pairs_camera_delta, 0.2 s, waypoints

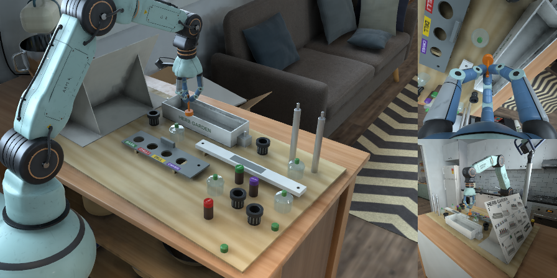R -67 -136 1554, 0 83 56, 62 -45 65, 4, tips 0 -10 146, 9 5 146, -8 5 145. Base. Camera 889, 0 -84 -54

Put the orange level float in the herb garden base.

position x=+54 y=-2 z=-3 rotation rx=+0.3 ry=-3.1 rz=-2.6 grip=-3 thumb thumb_x=+0 thumb_y=+1 thumb_z=-1 index index_x=-1 index_y=-1 index_z=-1 middle middle_x=+2 middle_y=-1 middle_z=-1
